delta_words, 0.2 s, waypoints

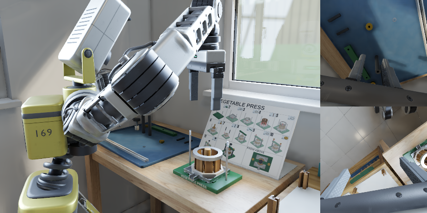R 106 131 639, 0 100 0, -29 0 96, 110. L -33 322 1461, 0 100 -1, -100 0 -3, 36. Base. Camera 535, 0 22 98, 100 2 0

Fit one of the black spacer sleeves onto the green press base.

R right 0 L left 21 down 14 away 43 tipaway 1 ccw 1 B500500500
